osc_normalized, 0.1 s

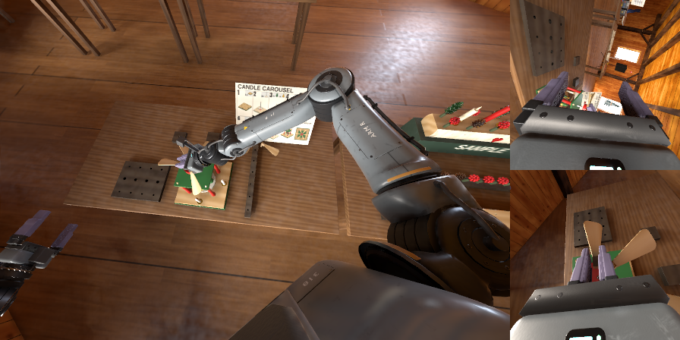R 596 53 256, 54 62 -57, 75 -66 0, 17. L 601 457 310, 73 -61 -31, 24 -20 95, 94. Base. Head -35 69. Camera 206 -32 873, 30 -21 -93, -57 -82 0

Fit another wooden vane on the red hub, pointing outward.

[0.000, -0.001, 0.027, 0.000, 0.000, 0.000, 0.44, 0.000, 0.000, 0.000, 0.000, 0.000, 0.000, -0.99, 0.000, 0.000, 0.000, 0.000, 0.000]
